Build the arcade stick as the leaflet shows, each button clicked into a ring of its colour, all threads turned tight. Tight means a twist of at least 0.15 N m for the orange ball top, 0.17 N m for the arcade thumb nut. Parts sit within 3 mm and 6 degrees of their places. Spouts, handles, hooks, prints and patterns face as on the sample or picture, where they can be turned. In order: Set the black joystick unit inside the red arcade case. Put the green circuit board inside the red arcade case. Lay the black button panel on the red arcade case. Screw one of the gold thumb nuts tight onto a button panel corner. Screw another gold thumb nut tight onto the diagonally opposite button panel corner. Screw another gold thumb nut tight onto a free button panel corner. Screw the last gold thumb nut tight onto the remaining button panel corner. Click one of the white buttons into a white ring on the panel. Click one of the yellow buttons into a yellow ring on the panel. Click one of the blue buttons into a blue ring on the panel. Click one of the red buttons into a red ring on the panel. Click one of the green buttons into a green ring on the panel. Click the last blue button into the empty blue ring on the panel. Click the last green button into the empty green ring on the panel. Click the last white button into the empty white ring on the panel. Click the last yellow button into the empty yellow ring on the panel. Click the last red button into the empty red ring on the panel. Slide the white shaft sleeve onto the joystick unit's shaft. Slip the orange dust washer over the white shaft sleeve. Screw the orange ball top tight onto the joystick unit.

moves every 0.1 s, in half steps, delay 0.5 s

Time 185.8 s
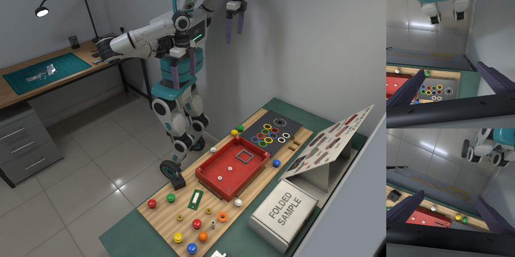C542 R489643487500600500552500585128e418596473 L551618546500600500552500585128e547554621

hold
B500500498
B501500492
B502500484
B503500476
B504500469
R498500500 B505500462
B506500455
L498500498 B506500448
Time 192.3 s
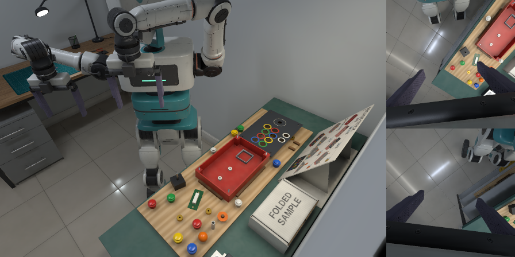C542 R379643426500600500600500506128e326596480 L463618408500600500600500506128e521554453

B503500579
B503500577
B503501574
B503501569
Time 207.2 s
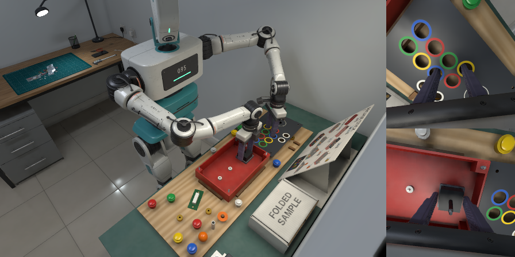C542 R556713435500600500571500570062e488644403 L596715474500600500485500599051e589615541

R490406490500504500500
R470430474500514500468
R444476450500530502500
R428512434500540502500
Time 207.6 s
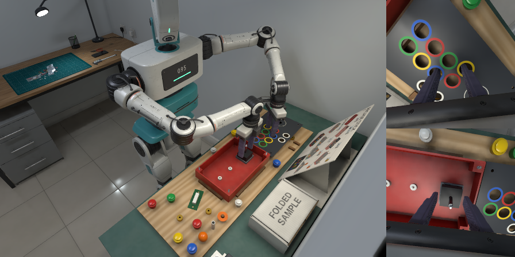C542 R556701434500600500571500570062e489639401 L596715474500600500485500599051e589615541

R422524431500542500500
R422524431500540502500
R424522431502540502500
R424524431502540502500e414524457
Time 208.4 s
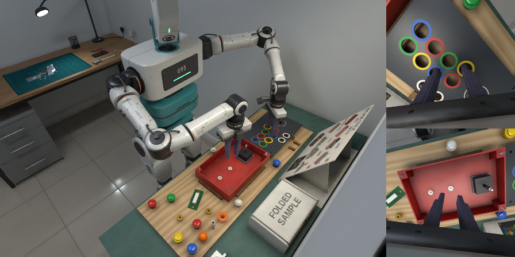C542 R533694413501600500594499534030e466639380 L596715474500600500485500599051e589615541

R424522431500540502500
R428524436500538502500
R436524442500536502500
R452526458500530500500
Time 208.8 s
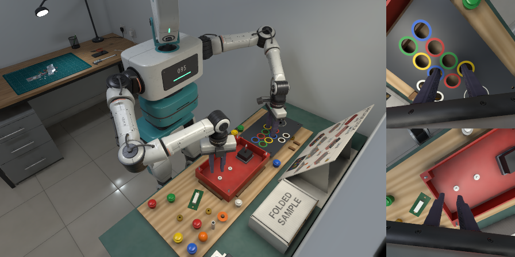C542 R514700396501600501600499499030e445642373 L596715474500600500485500599051e589615541

R476526480500520500500
R492520494498510500500
R498510498
hold
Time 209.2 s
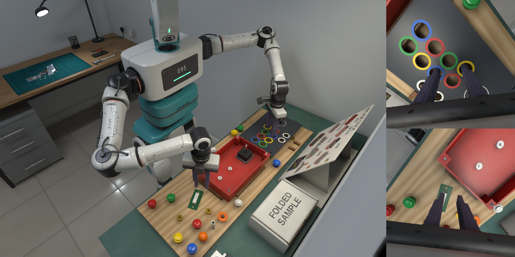C542 R500705384500600501597500474030e426643371 L596715474500600500485500599051e589615541

hold
R502510502
R502522502
R502532502
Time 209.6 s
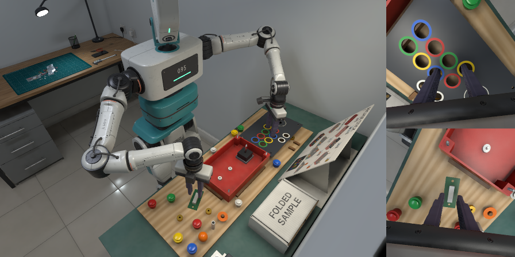C542 R497709381501600500593499464030e422644371 L596715474500600500485500599051e589615541

R502536500500500502500
R500530500
R500520500
R500510500
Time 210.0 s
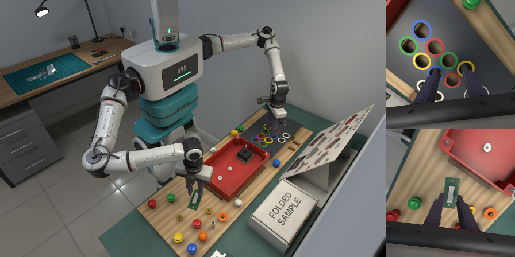C542 R497712381500600500594500465030e422645372 L596715474500600500485500599051e589615541

R500504500
hold
R500500500500500500470
hold
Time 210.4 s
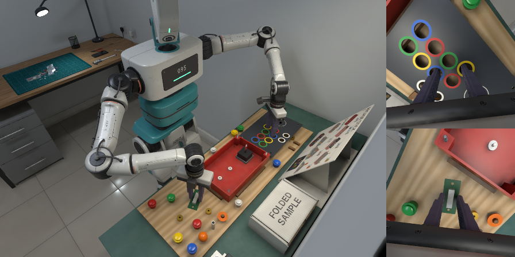C542 R497717381499600500594500465030e423647372 L596715474500600500485500599051e589615541

hold
hold
hold
hold
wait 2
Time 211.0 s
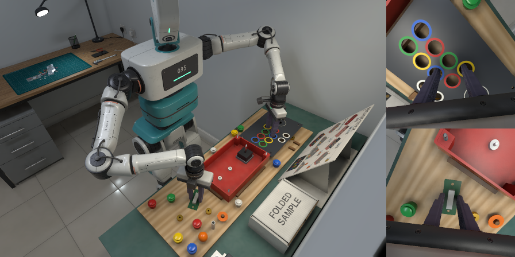C542 R497718381499600500594500465028e423647372 L596715474500600500485500599051e589615541

R500484500
R500464500
R500438500
R504422504500502500500
R524430520500510500500
R548452542502518500500
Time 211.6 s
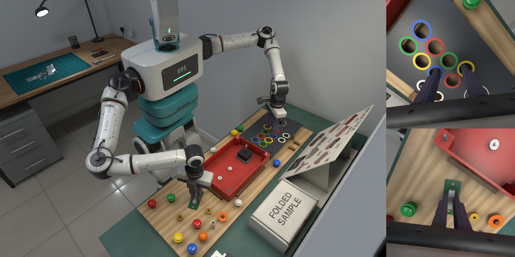C542 R497718381499600500594501465013e423647372 L596715474500600500485500599051e589615541

R568480560502524500500
R576502569500528500500
R577510573498530500500
R580510571500530500500
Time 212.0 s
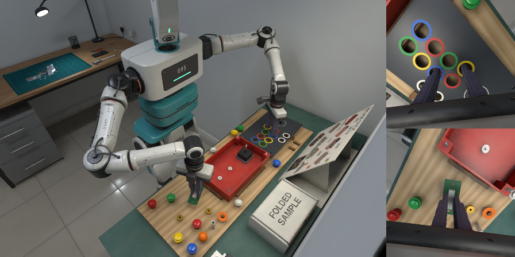C542 R498704382500600500593500463013e426642371 L596715474500600500485500599051e589615541

R574508565500526498500
R564508558500524498500
R546506542500518498500
R528504524500510498500
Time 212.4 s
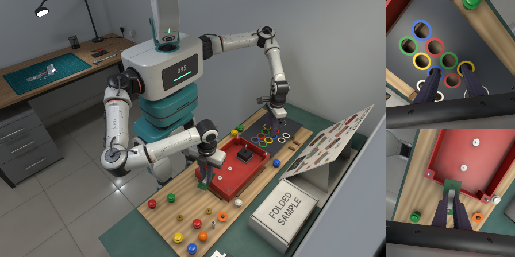C542 R513700395499600500584501446013e445645374 L596715474500600500485500599051e589615541

R512502510
hold
R500500500500500500500
hold
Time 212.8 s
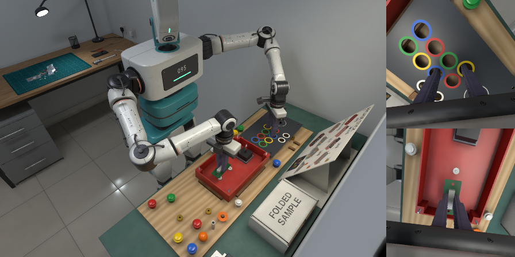C542 R528702409499600500572501431013e461647380 L596715474500600500485500599051e589615541

R500502500
R500514500
R500528500
R500536500
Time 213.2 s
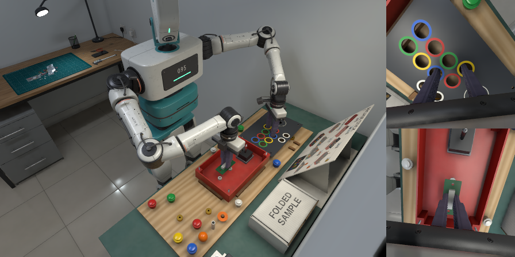C542 R531703411500600500570500428013e463647381 L596715474500600500485500599051e589615541

R500538500
R500530498
R500522498
R498518500
R500516502
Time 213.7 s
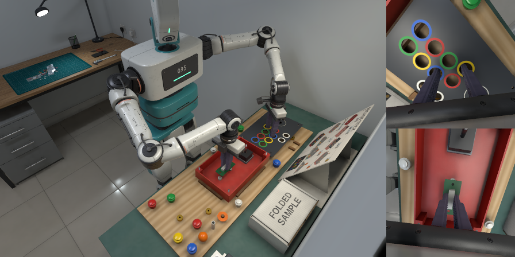C542 R531708411500600500570500429013e462649382 L596715474500600500485500599051e589615541

R500508500
R500502500
hold
hold
